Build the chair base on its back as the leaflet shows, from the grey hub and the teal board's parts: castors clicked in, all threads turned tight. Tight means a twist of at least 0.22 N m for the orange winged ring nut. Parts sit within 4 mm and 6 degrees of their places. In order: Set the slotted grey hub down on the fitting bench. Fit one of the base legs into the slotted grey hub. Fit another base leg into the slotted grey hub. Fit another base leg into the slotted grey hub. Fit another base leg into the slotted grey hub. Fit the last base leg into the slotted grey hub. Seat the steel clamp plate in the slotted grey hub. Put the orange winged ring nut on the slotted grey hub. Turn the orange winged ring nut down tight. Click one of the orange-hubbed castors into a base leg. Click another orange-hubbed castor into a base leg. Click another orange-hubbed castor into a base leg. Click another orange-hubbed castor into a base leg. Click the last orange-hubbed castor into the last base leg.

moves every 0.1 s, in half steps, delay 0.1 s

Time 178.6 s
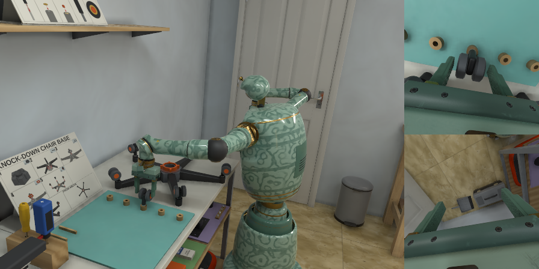C519 R598663789500600500447500415110e670604777 L451682565498600494406500534066e522618549

L502514498
hold
L500500500
hold
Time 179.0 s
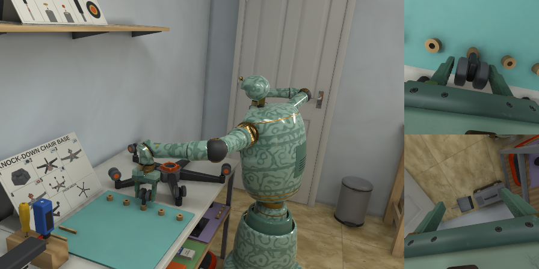C519 R598662789500600500447500415110e670604777 L452686565498600494406500534066e522619549

L500500500500500500460
L500498500500500500460
L500498500500500500460
L500498500500500500490
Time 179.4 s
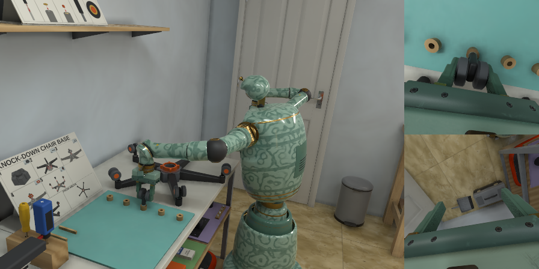C519 R598662789500600500447500415110e670604777 L451686565498600494406500534050e521619549

L502494500500500500490
L502478500500500502490
L503456505
L508442522
L514440545
